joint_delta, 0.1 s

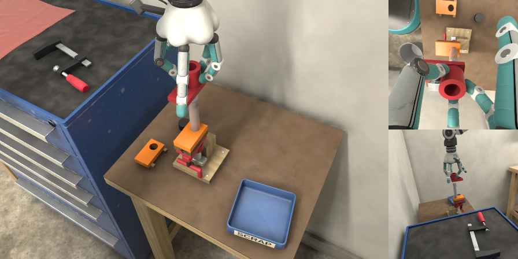R joints 1 27 85 0 69 32, 645 -13 1094, 0 -1 -100, 84 -54 0, 30, tips 0 -24 146, 95 -30 143, 12 18 146, -14 19 146, -100 -32 140. Torso joints 693. Base. Camera 338 -395 1504, 40 51 -76, 74 -67 -5

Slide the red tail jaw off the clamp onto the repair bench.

R512526465499510443486t500524485i500500500m488481487r511482489l500500500 B500500500
